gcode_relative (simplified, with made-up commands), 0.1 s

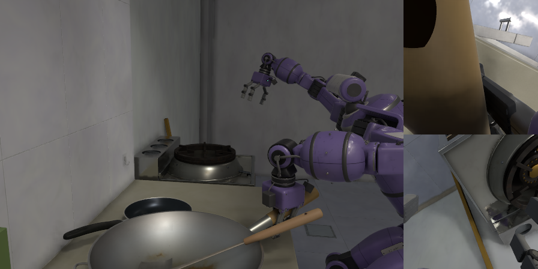R 594 -619 317, 29 12 -95, 53 81 27, 128. L 364 449 52, -3 -6 -100, -72 69 -2, 0. Camera 336 1398 532, 26 -94 -20, -96 -27 1

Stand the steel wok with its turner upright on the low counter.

T2 G91 G1 X-0.4 Y-0.1 Z-1.7 A-1.1 B0.9 C-0.2 S0.0
